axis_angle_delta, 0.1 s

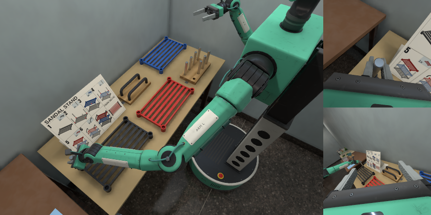R 518 -137 500, 50 86 -15, 82 -52 -24, 110. L 579 860 138, 65 44 -62, 57 -82 0, 19. Base. Camera 9 816 1074, 37 -44 -82, -77 -64 0

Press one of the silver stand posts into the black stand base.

right position: -0.1 -0.2 0.0; rotation: 0.75 -0.66 0.01 0.2
left position: -0.1 -0.1 0.4; rotation: -0.96 0.22 0.19 0.4; gripper: 0.0
base: 0.0 0.0 0.0
